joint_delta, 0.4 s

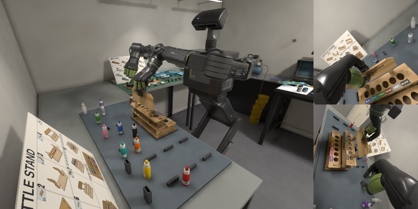R joints 116 75 -100 121 97 -56 -10, 442 -248 1022, 23 -6 -97, 59 81 9, 4, tips 15 32 123, 16 60 124, 6 43 71, -10 40 64, -22 39 58. L joints 101 13 -85 98 62 -93 84, 500 -32 1016, 4 1 -100, -100 -1 -4, 2, tips 15 -37 124, 23 -54 125, 6 -54 125, -10 -43 56, -22 -42 51. Torso joints 359. Base. Camera 850 588 1283, -53 -74 -42, -81 59 -1

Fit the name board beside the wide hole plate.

R500500500501499500501508t499495502i499507502m500500503r500500503l500500502 L473503483514472512517498t501490496i499506498m500506497r500500500l501501501 B500500500
